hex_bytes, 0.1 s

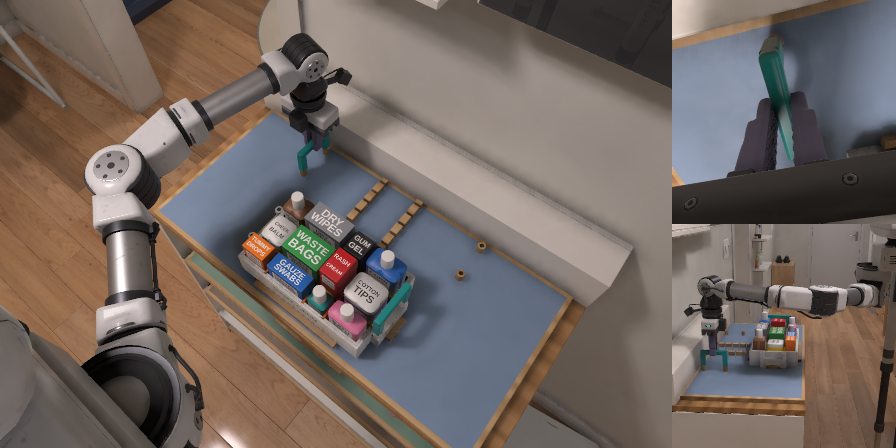R -70 819 684, 0 100 0, 78 0 -63, 13. Base. Camera 908, -2 86 51, 100 3 0

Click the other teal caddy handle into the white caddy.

801800768800800800FFF800800800
